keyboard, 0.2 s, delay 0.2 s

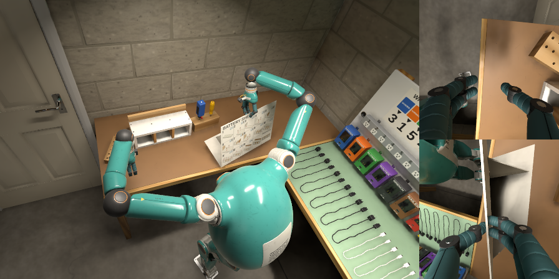R 339 934 976, 17 96 -21, -56 27 78, 0, tips 0 -9 144, 12 4 145, -12 4 145. L -257 1061 658, 0 100 0, -39 0 92, 40, tips 0 29 145, 12 -28 147, -12 -28 147. Base. Camera 1234, 9 77 64, 99 -12 0

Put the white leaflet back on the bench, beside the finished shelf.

R> a25 s23 k1 e4 L> x1
